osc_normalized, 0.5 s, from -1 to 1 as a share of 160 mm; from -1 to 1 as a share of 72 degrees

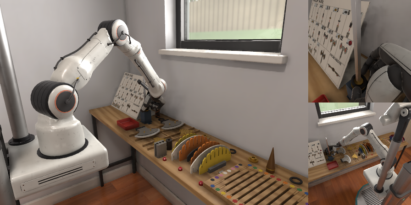R 650 422 87, -26 52 -82, 87 49 4, 22, tips 25 36 154, 24 96 156, 9 63 94, -14 59 84, -31 57 76. Base. Camera -50 -785 555, 51 81 -29, 84 -55 -4

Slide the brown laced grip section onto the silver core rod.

[0.000, 0.000, 0.003, 0.000, 0.000, 0.000, 0.60, -0.007, -0.016, 0.006, -0.003, 0.018, 0.000, 0.001, -0.007, 0.059, 0.001, -0.001, 0.034, -0.001, -0.010, 0.017, 0.000, 0.000, 0.000]
